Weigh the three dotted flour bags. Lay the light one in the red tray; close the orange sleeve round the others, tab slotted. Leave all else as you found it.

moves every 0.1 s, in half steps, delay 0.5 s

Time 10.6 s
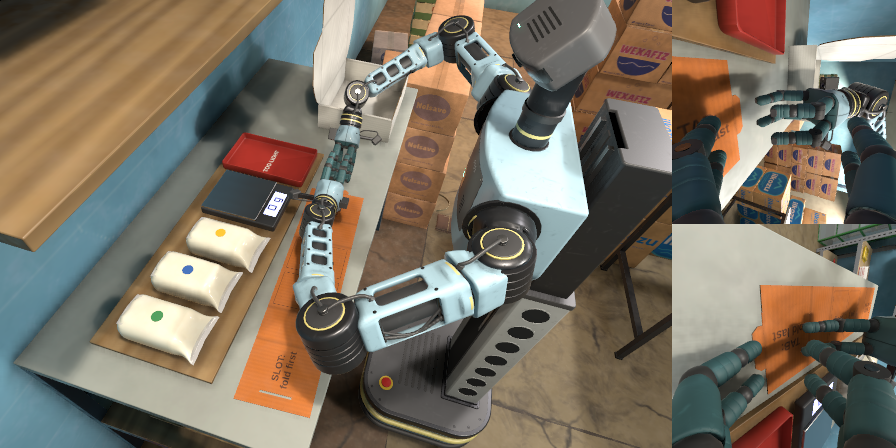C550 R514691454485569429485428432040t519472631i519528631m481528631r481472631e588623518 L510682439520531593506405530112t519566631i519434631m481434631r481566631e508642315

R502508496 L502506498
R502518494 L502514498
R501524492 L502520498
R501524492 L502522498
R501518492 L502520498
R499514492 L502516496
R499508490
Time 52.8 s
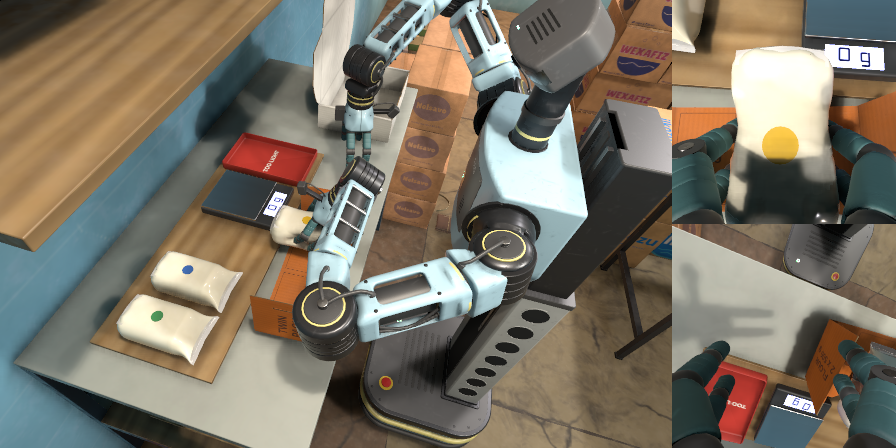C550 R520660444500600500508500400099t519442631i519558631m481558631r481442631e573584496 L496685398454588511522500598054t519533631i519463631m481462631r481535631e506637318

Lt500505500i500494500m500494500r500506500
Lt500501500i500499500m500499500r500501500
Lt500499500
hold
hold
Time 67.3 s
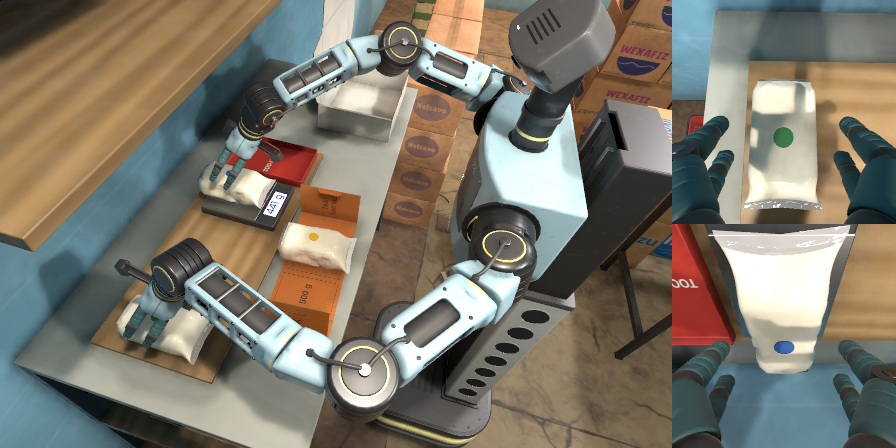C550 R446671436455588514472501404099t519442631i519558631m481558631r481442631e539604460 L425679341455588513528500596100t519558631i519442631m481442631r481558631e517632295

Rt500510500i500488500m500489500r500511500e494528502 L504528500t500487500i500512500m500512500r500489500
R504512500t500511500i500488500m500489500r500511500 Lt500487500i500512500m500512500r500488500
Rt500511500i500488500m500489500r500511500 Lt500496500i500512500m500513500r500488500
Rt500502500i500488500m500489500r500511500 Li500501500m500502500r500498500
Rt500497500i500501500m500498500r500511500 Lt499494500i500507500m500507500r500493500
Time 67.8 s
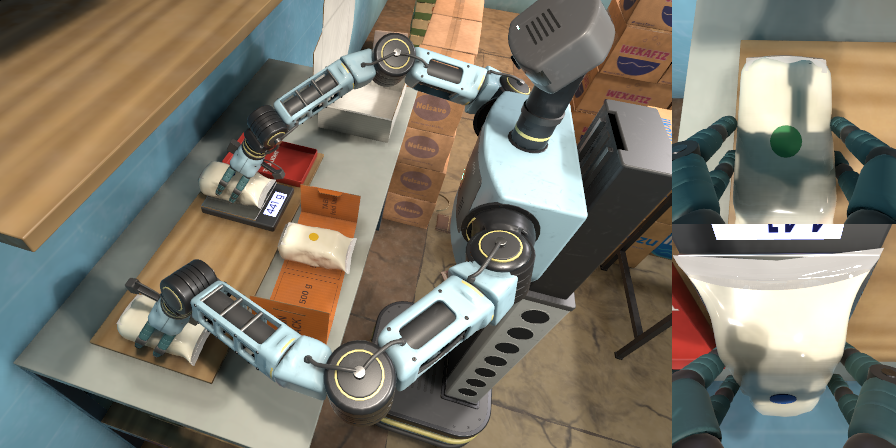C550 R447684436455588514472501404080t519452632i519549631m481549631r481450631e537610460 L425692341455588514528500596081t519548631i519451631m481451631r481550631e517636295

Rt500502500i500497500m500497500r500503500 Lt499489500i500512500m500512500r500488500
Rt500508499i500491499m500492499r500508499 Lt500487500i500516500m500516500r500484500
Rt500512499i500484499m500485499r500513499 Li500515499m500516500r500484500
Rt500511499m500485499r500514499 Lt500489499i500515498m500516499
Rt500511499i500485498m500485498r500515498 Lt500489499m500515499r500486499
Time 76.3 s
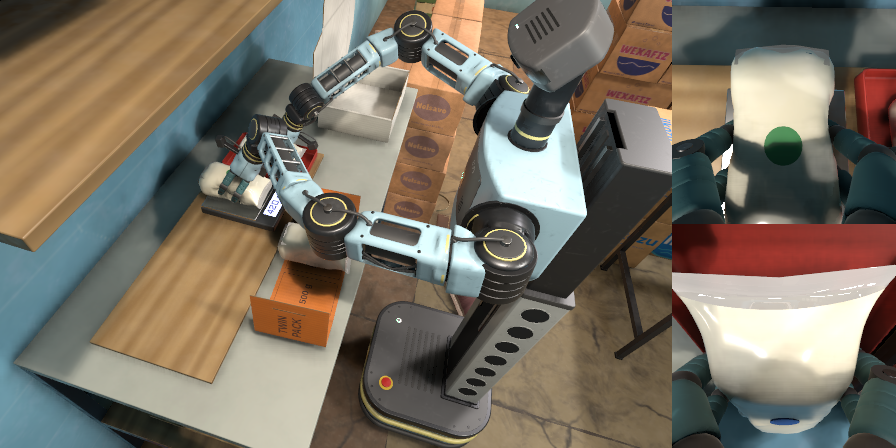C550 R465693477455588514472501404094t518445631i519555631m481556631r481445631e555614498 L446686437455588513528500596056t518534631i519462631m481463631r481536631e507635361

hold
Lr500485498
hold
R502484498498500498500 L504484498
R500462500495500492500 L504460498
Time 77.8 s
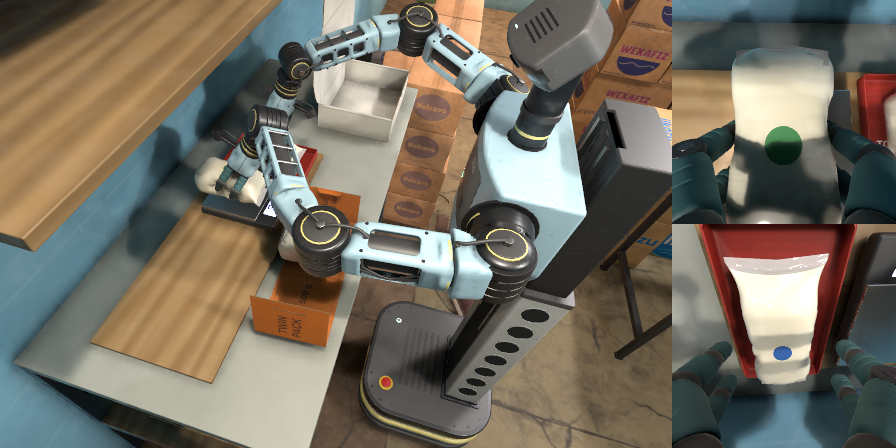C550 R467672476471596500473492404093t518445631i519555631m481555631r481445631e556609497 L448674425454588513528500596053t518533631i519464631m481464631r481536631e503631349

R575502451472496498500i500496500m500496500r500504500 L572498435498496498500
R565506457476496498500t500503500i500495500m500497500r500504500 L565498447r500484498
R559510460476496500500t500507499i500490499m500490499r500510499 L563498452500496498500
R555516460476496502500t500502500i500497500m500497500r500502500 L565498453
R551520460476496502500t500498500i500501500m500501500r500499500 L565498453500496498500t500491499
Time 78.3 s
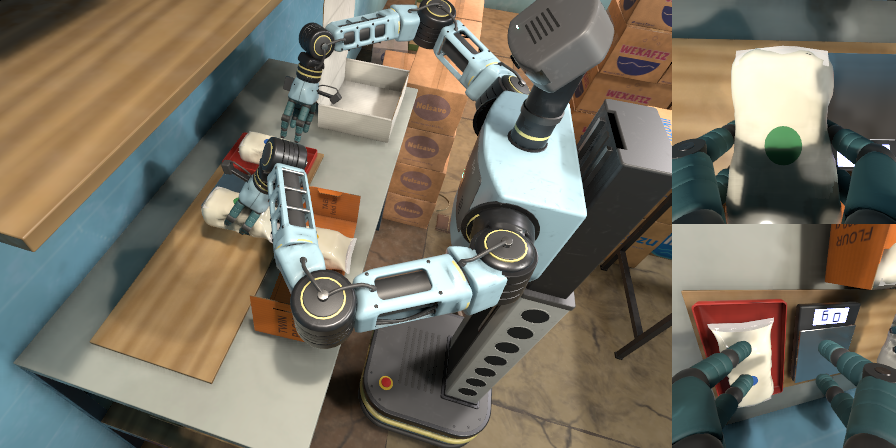C550 R485662463478593472478467408060t518463631i519539631m481538631r481462631e567608506 L459673398454588513527500596053t518533631i519464631m481464631r481536631e504632320

R548524463476496500500m500503500r500496500 L565498453i500515498m500516498
R545538459472494500500 L575500447498496498500
R547560453464492500500 L592502434
R544582447458492503500 L592520432498496500500
R538600447454492503500 L574548445500496500500
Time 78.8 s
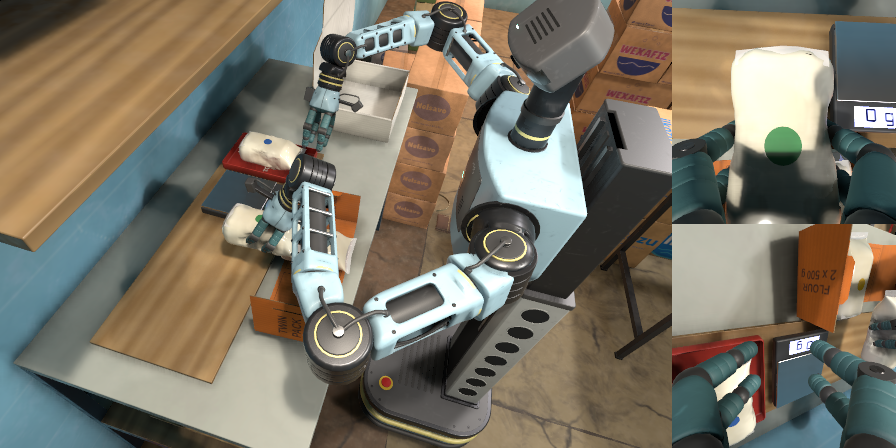C550 R497664454479587456481452415048t518468631i519532631m481532631r481468631e577613513 L472673388454588512525500597053t518533631i519464631m481464631r481535631e509632307

R529602452456494503500e502564502 L552578462
R521594460460494503500 L534596476
R514570473472496502500 L523596486t500493499i500512499m500513499r500487499
R509542485484498501500 L515582491t500503500i500501500m500502500r500499500
L510556495t500514501i500489501m500489501r500511501
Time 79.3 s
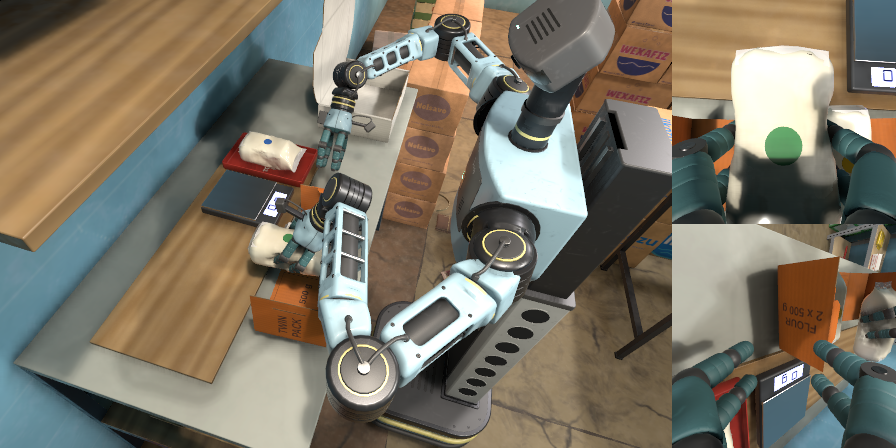C550 R506675444481574436485433427054t518465631i519535631m481535631r481465631e583621516 L488675376453588511523500597052t518533631i519465631m481465631r481535631e517632295

R504504498 L506530498t500516500i500485500m500486500r500514500
Lt501513499i500486499m500488499r500512499
Li500491499r500508499
Lt500502499i500497499m500497499
Lt500499500
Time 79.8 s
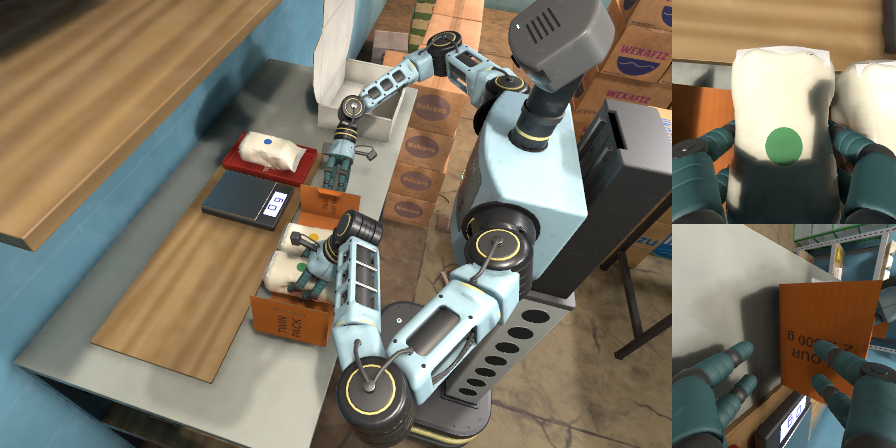C550 R509690437483558420488419443054t518465631i519535631m481535631r481465631e583632516 L493694372454588510521500598059t518537631i519462631m481461632r481539631e522638290

Li500501500
hold
hold
hold
L502486500500500496500e494486504
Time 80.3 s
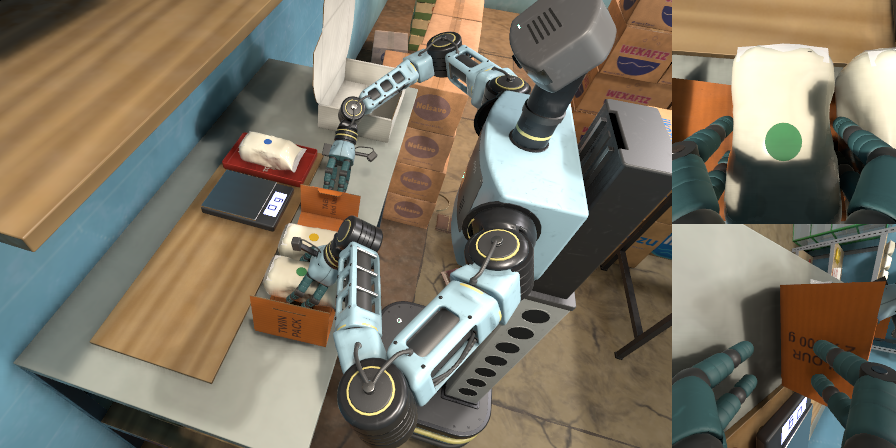C550 R510690437483558420488418444054t518465631i519535631m481535631r481465631e583632516 L494696371454588510521500598088t519552631i519448631m481448631r481552631e523639290

L502462500499500492500r500501500
L500430500501500486500
L500400500503500480500
L498378500502502476500r500500499
L500368498502502474500r500499500
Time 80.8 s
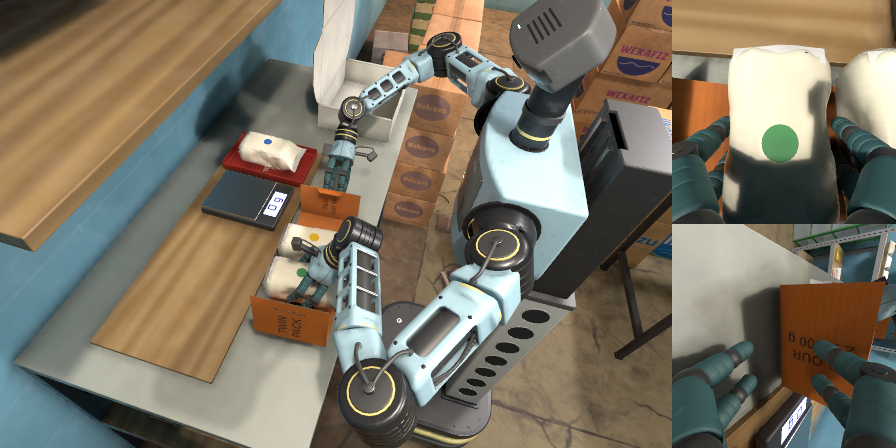C550 R510690437483558420488418443054t518465631i519535631m481535631r481465631e583632516 L494696371454588510521500598086t519551631i519449631m481449631r481552631e523639290

L497366488504502472500t500487500i500513500m500513500r500488500
L494368472508504469500r500487500
L488384445514504469500t500488500i500513500m500513500r500488500
L484406413522506470500i500505500m500505500r500495500
L480436385526504476500t500496500i500505500m500505500r500495500
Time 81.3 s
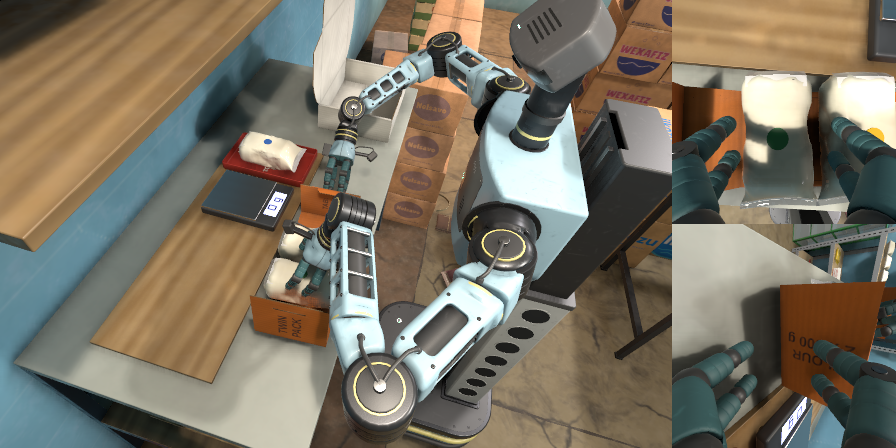C550 R510690437483558420488418444054t518465631i519535631m481535631r481465631e583632516 L494680371465593511522496598086t519551631i519449631m481449631r481552631e522633289

L477462367531504480500i500504500m500504500r500496500
L474482357531504484500t500494499i500510499m500510499r500490499
L474492355531504486500t500498500i500503500m500503500r500497500
L474502357533504486500t500501500i500499500m500499500
L474512359533502486500
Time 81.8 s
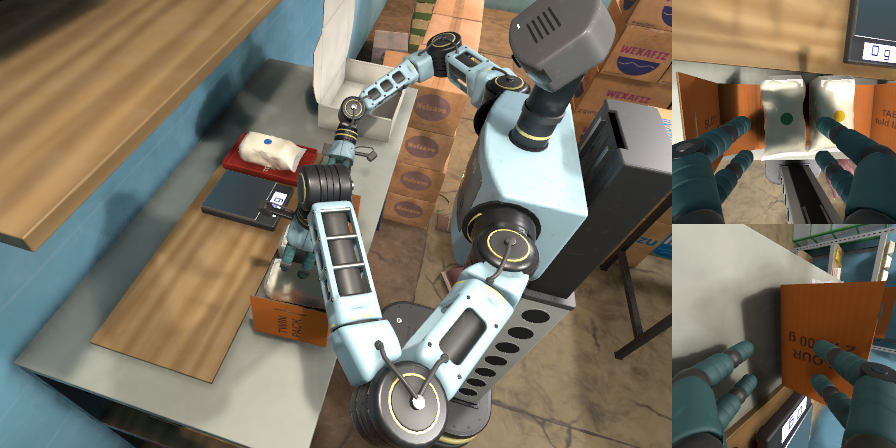C550 R510690437483558420488418444054t518465631i519535631m481535631r481465631e583632516 L492657362485597520523483596059t519537631i519462631m481462631r481539631e526625285

L477532375537502485500r500502500
L483558401539504483500
L492584438541504483500
L498608476539504483500
L504622506537504485500
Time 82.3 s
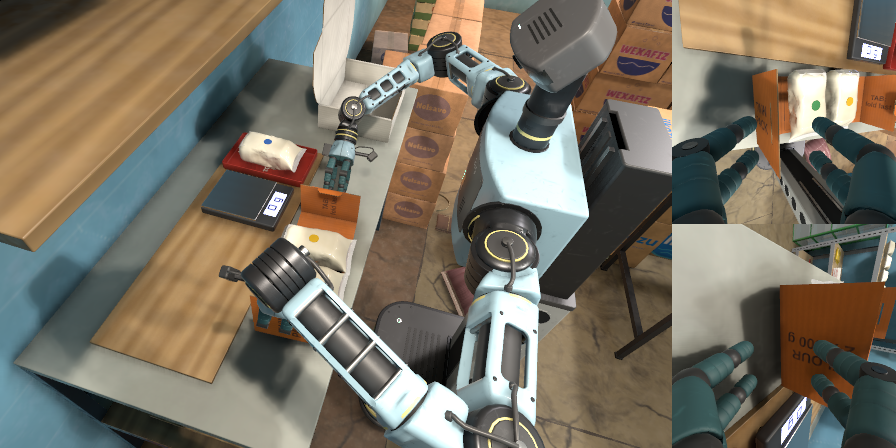C550 R510690437483558420488418444054t518465631i519535631m481535631r481465631e583632516 L486654334498590543522459589051t519534631i519467631m481467631r481534631e549623272

L508626524535504486500
L510618529531502488500
L510602529527502488500
L509576521520502493500
hold
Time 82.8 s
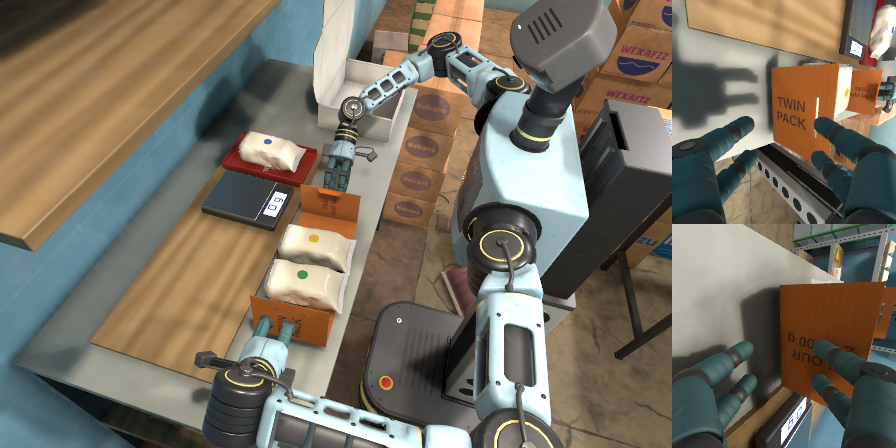C550 R510690437483558420488418443054t518465631i519535631m481535631r481465631e583632516 L484668319510574566517433572054t519535631i519465631m481465631r481535631e555623270

L504518506
hold
hold
hold
hold
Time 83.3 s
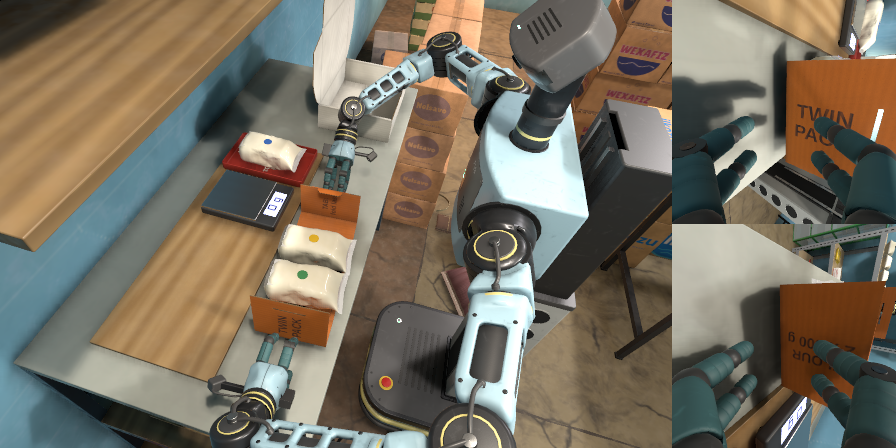C550 R510690437483558420488418443054t518465631i519535631m481535631r481465631e583632516 L485689325517558580512418556054t519535631i519465631m481465631r481535631e547628273

hold
L502496504
R502500502
L502498504
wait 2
R501508490 L508512530
R498514478 L514522555
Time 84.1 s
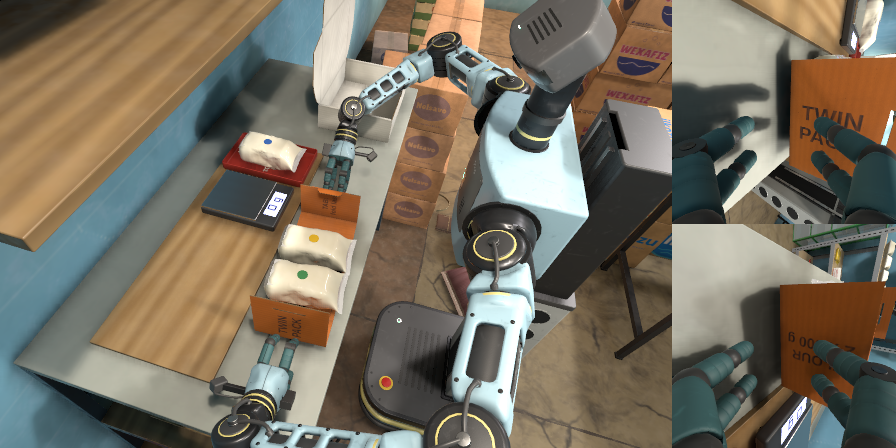C550 R510690437483558420488418443054t518465631i519535631m481535631r481465631e583632516 L485690325517557580512418556054t519535631i519465631m481465631r481535631e546628273

R496518468 L517522571
R493516462 L517514569
R493512462 L517506569
R493508460 L516500565
R493504454 L513498547
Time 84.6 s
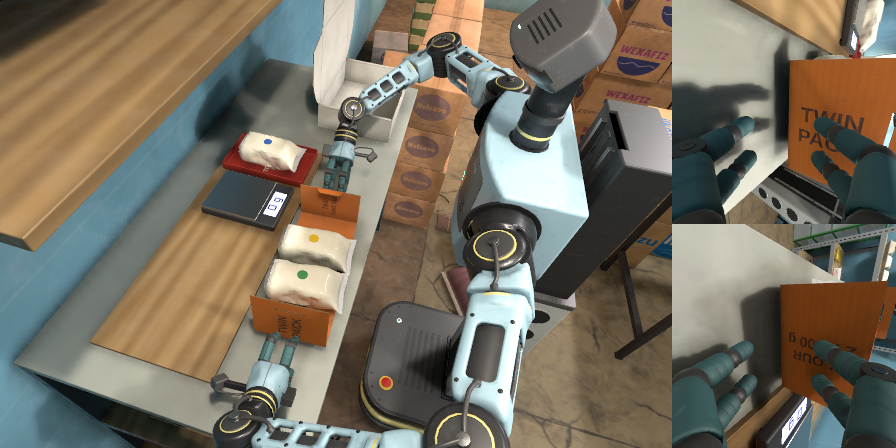C550 R510691436483558420488418443054t518465631i519535631m481535631r481465631e582633516 L486691328517557580512418556054t519535631i519465631m481465631r481535631e546628273

R490502449
R490502445 L502492506
R490502449 L500484496
R496496466 L502474500502500500500
R499490486 L505466510
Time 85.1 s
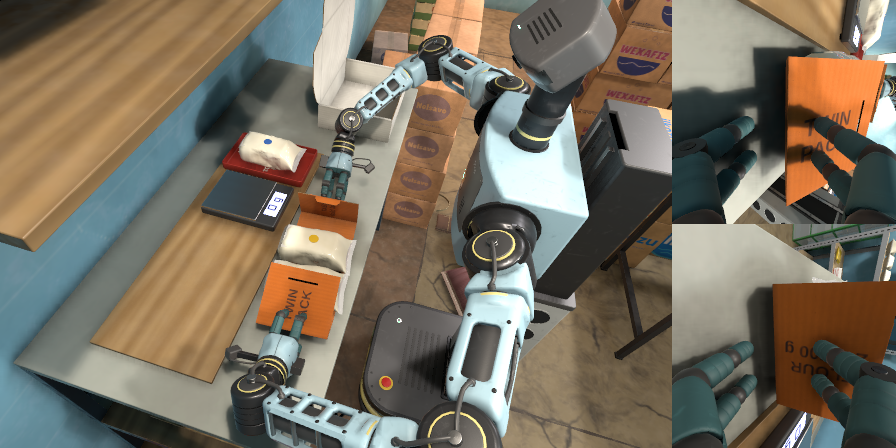C550 R508694429483558420488418443054t518465631i519535631m481535631r481465631e577634514 L489694341517557580512418556054t519535631i519465631m481465631r481535631e545629274

R502480496 L507458520502500498500
R502474496498500500500 L508458528
R499466490496500500500 L511468537498500500500
R499460480 L511482545492500503500
R496460470 L514494553486500503500
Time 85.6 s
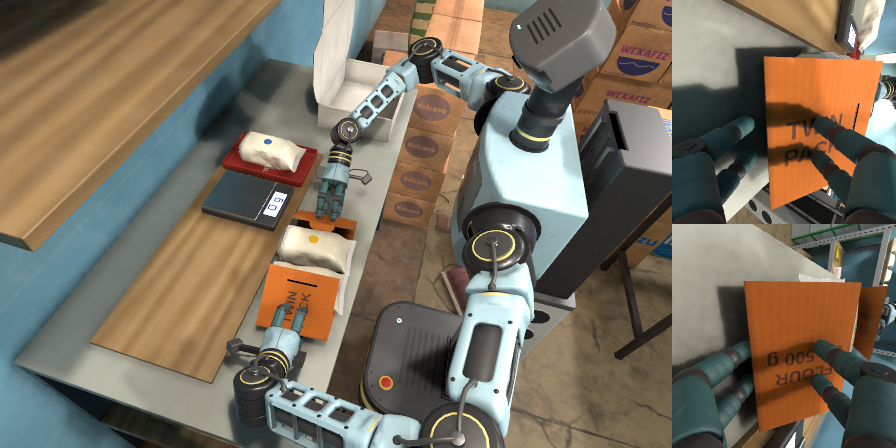C550 R506694419483558420488418443054t518465631i519535631m481535631r481465631e570634510 L489691343517557580512418556054t519535631i519465631m481465631r481535631e545629273

R494464464502500500500t500501500r500501500 L514500557480500505500
R494476464506500500500 L514502551470500506500
R496488466508500499500 L513502543461500509500
R496496468508500499500t501501500 L511500537455500511500m500501500
R496496470508500499500r500502500 L508500534453500511500i500501501m500501501
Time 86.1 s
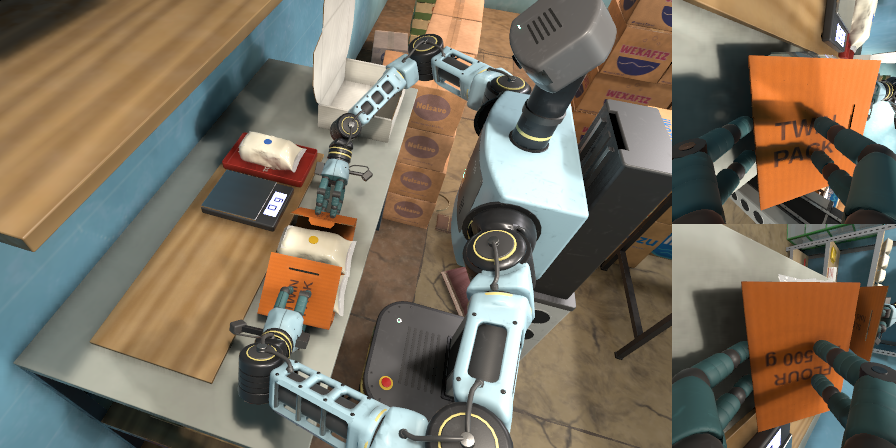C550 R505688417483557420488418445054t518464631i519535631m481535631r481464631e569632510 L490685349517559579512419557054t519535631i519464631m481464631r481535631e546628273

R496496474512500497500 L506500526461500511500
R498496476514500497500 L503500516472498508500m500502501e473498512
R499496480518500497500t500501501 Li500502500
R497494482520500497500 L502500502
R497494484522500497500
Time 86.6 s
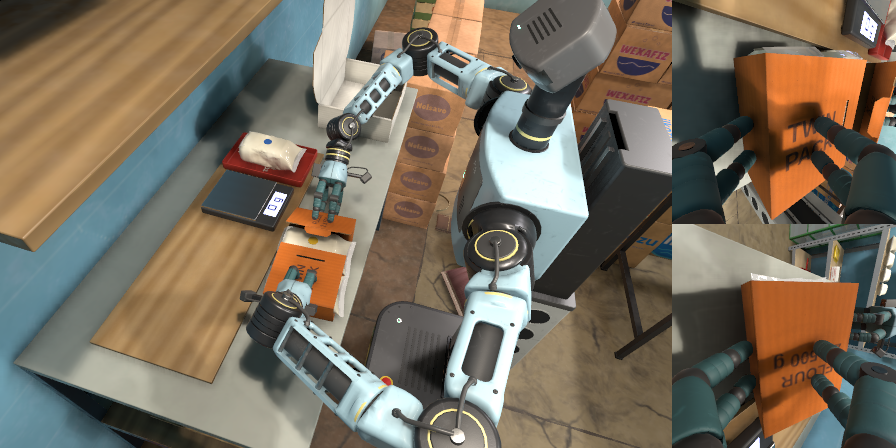C550 R504684410483560422488420441054t519465631i519535631m481535631r481464631e563627506 L493686358514577562516436575055t519535631i519464631m481464631r481535631e543629275

R499494484522500497500t499501500 L502498500502500500500i500503499m500503499
R499494484520500497500 L502490500506502498500
R499496486518500497500 L502482500510500497500
R499496488516502497500 L502482500510500497500i500502500
R499496488516502497500t500501499
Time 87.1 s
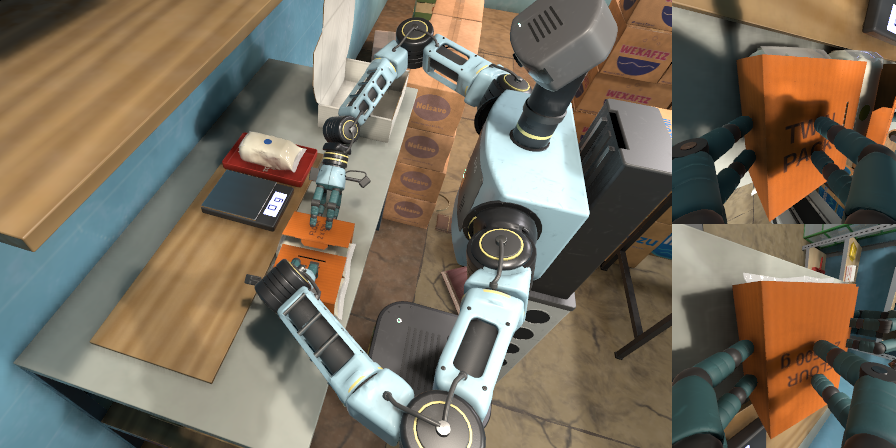C550 R503684405485569429486428432054t519465632i519535631m481535631r481465631e557619501 L493687360510586550518449584055t519535631i519464631m481464632r481535631e538629277

R499494488514500497500 L502494500504500500500
R499494486512500497500
R499494484512500497500
R499496484510500499500
R499496488508500499500t501500500
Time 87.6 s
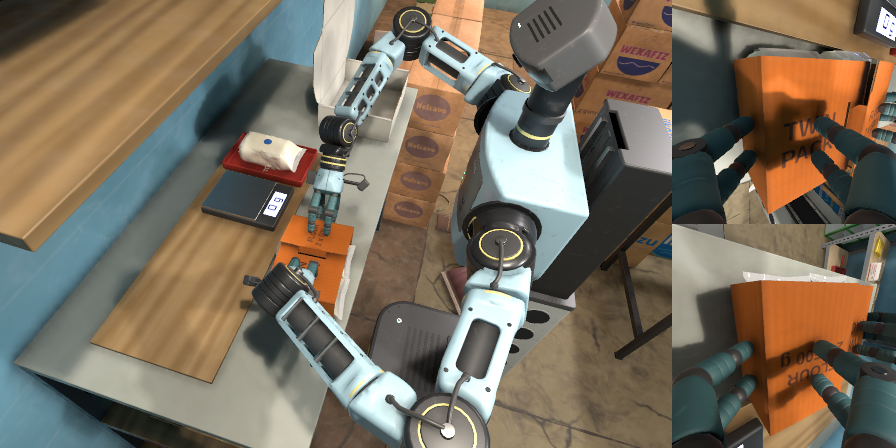C550 R502684402487578439484438423053t518465632i519535631m481535631r481465631e551610493 L493685360511584554517445582054t519535631i519465631m481465631r481535631e539628276

R502498494506500500500t500501500
R504504506t500501500 L504500504i500503500
R507510512502500500500
R505512514502500500500 L504500504498500500500m500504499
R505512508504500500500 L504502504
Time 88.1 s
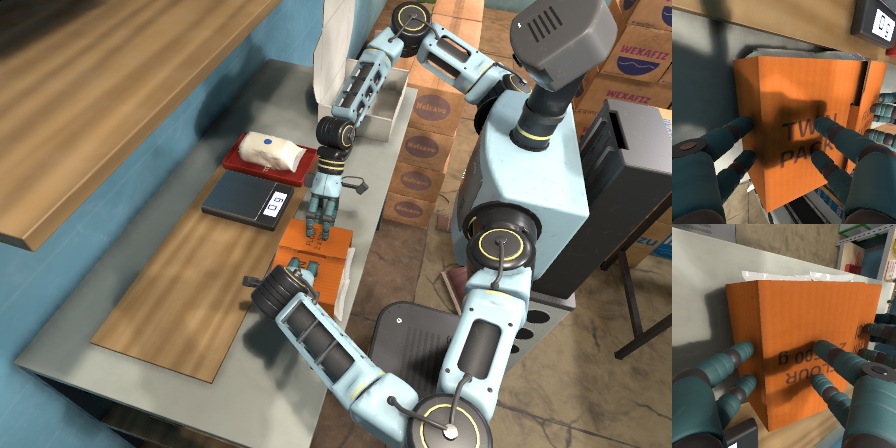C550 R501683399488584446482445418054t518465631i519535631m481535631r481464631e548605486 L493684360511583555517444581054t519535631i519464631m481464631r481535631e540628276

R502510502506500498500 L502502504496500500500m500503500
R502508498510500497500t500499500r500499500 L504502504m500503500
R502508496512500497500 L504502504496500500500
R502508494514500497500
R502508496
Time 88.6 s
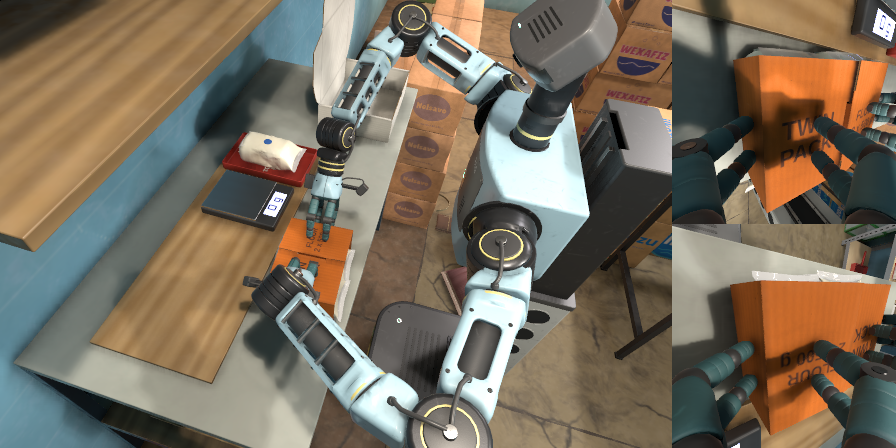C550 R502684400489585449482447417053t519465631i519535631m481535631r481465631e548604485 L493684360511583554517445581054t519535631i519465631m481465631r481535631e540628276

R502508498 L502502506
hold
hold
Ri500498500m500498500 Lm500503501
hold
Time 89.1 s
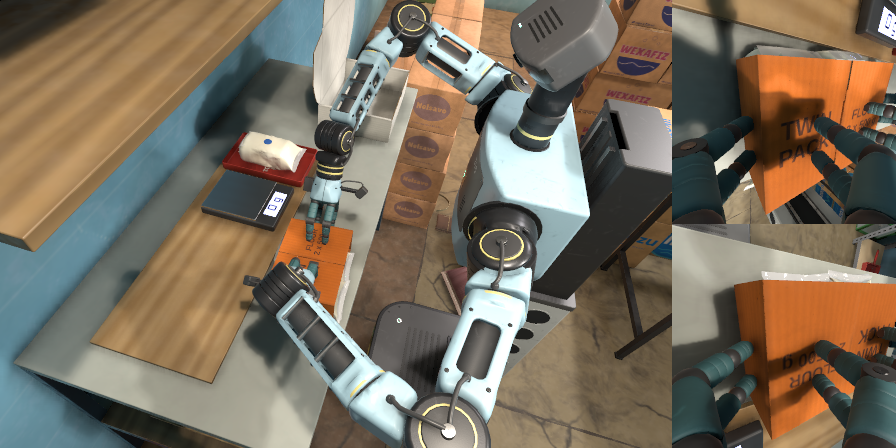C550 R502686400490588454481453414055t519465631i519536631m481536631r481465631e546602482 L493685360511585552518447583054t519535631i519465631m481465631r481535631e539628276

Lm500504501
Ri500498501m500498501
hold
L504500506i500504500m500505500
R502502502i500497501 L504498504
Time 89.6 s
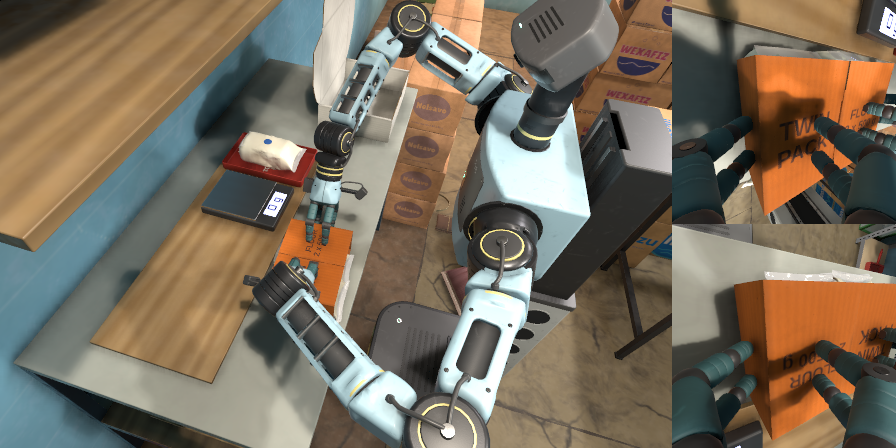C550 R501686400490589455481454413055t519465631i519536631m481536631r481465631e546602480 L493685360511585552518447583054t519535631i519464631m481464631r481535631e539628276

R505494510m500497500 L502488498
R510472531 L496466476
R516448555t500499500i500498500m500498500r500499500 L491444451t500501500i500503500m500504499r500501500
R519432571i500500499m500501500 L489432435i500501500m500502499
R521430575t500497500i500505499m500505500r500496500 L489430427t500504500i500495500m500495499r500504500
R519432575 L487432425i500494500m500493500
R517434577t500494500i500508500m500507500r500494500 L485434423t500506500i500492500m500491500r500506500
R518434581t500495500m500506500r500495500 L485434421t500505500i500493500m500493500r500505500e522496493
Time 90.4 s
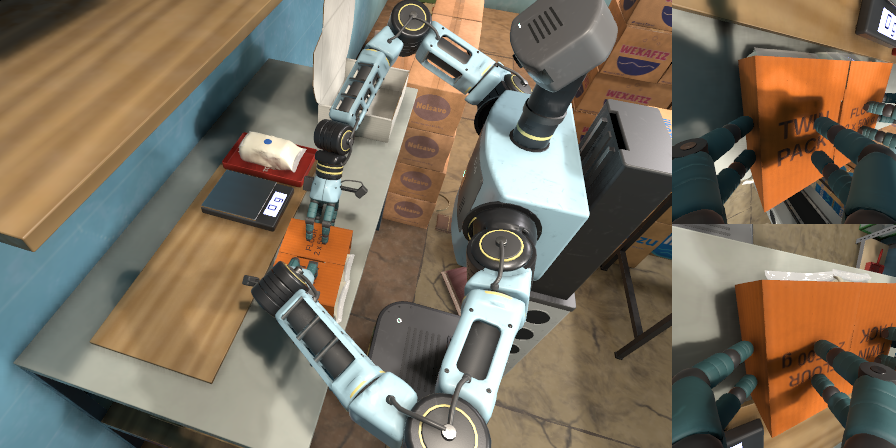C550 R502685401491589456481455413054t519465631i519535632m481535631r481465631e547601482 L492683359511585552518447583053t519535631i519466631m481466632r481535631e540628276

R519440579r500496500 L487438425m500495500e516500493
R516456557 L492456446e508502495
L496476472e500502500
hold
hold
